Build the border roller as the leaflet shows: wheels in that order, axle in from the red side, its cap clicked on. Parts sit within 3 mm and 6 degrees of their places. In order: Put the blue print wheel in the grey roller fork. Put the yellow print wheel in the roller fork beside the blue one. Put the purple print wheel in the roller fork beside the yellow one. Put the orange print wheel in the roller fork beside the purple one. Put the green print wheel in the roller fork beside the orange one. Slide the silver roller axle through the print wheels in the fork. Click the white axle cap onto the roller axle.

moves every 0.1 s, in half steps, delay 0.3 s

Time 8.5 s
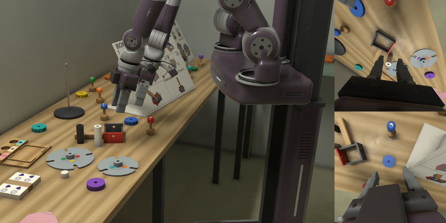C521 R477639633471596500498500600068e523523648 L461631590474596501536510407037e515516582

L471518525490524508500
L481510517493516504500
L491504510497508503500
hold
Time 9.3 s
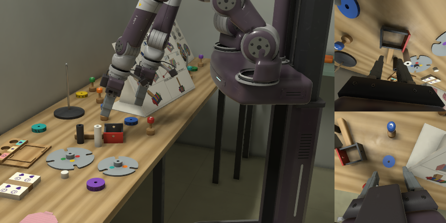C521 R477639633471596499498500600068e523523648 L451638599466594497509500400037e509526590

R493508498 L496500495
R484522495500498500500 L489504493
R479544495 L483520493
R477558495 L479536495
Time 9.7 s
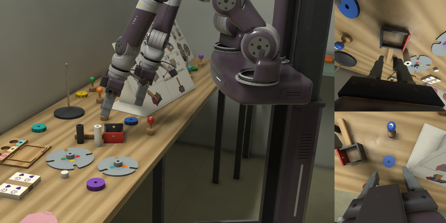C521 R477639633471596499498500600068e523523648 L450638599466594497508500400037e509526590

R480564498500500500500 L480548496
R485560499 L480554496
R489544499 L480558498
R494528500 L480554498
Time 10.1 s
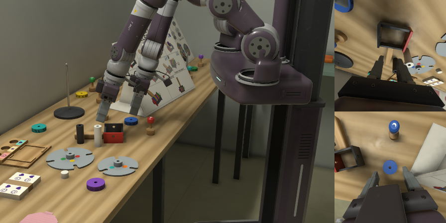C521 R471651632471596499497500600068e516534646 L446645597466594497508500400037e504533590

R498512501 L485540499
R500504500 L491524499
hold
L500502500
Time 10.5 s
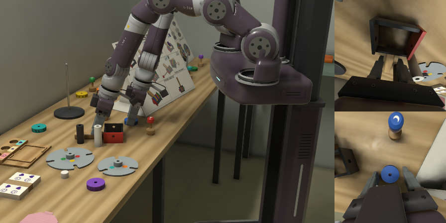C521 R469658632471596499498500600068e514541646 L442657597467594497509500400037e499544590

L500498500
R502498499500500500477
hold
hold
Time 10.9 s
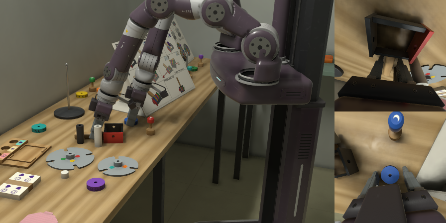C521 R469658632471596499497500600068e514542646 L441658597466594497509500400037e499546590

hold
L503500501500500500463
hold
L502498499
hold
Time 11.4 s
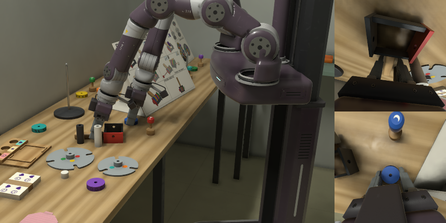C521 R469658632471596499497500600049e514542646 L441658597466594497509500400037e499546590

hold
R502490499
R501478502
R501458504 L503490501
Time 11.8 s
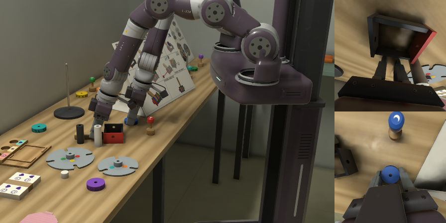C521 R469658632471596499497500600049e514542646 L441658597466594497508500400023e498546590

R500440506 L504482501
R500422513 L509470508500504500500
R498410520 L514466516500510500500
R498402526 L526472531500518500500
